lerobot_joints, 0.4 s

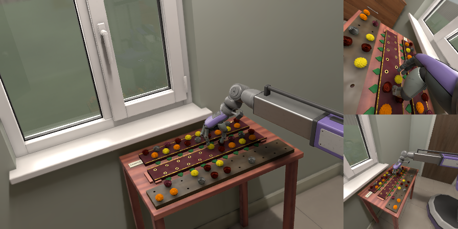R joints -24 93 221 31 -71 -57, 701 402 62, 0 0 -100, 23 97 0, 42, tips 15 19 122, 24 75 123, 6 76 123, -8 29 68, -18 30 62. Torso joints 468. Camera -427 711 804, 88 -11 -46, -19 -98 -12
{"j1.pos": -24.3, "j2.pos": 92.9, "j3.pos": 221.1, "j4.pos": 30.5, "j5.pos": -70.7, "j6.pos": -56.9, "grip.pos": 45, "thumb_x.pos": 15.1, "thumb_y.pos": 18.8, "thumb_z.pos": 121.9, "index_x.pos": 24.3, "index_y.pos": 75.2, "index_z.pos": 123.0, "middle_x.pos": 6.1, "middle_y.pos": 75.9, "middle_z.pos": 123.0, "ring_x.pos": -7.7, "ring_y.pos": 29.3, "ring_z.pos": 68.4, "little_x.pos": -17.6, "little_y.pos": 30.1, "little_z.pos": 61.8, "t1.pos": 467.7}

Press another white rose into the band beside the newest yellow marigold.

{"j1.pos": -22.0, "j2.pos": 93.5, "j3.pos": 151.3, "j4.pos": 32.8, "j5.pos": -75.2, "j6.pos": -63.3, "grip.pos": 49, "thumb_x.pos": 15.2, "thumb_y.pos": 17.4, "thumb_z.pos": 121.9, "index_x.pos": 24.2, "index_y.pos": 77.6, "index_z.pos": 123.0, "middle_x.pos": 6.1, "middle_y.pos": 78.3, "middle_z.pos": 122.9, "ring_x.pos": -8.6, "ring_y.pos": 30.7, "ring_z.pos": 77.2, "little_x.pos": -17.7, "little_y.pos": 32.1, "little_z.pos": 70.3, "t1.pos": 467.7}
